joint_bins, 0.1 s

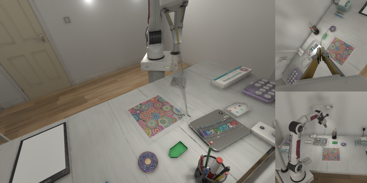R joints -19 13 87 0 50 18, 590 194 424, 48 17 -86, 6 -99 -16, 1. Camera 1106 202 561, -75 -29 -59, -28 95 -12

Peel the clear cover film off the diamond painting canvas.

135 132 124 128 127 122 4
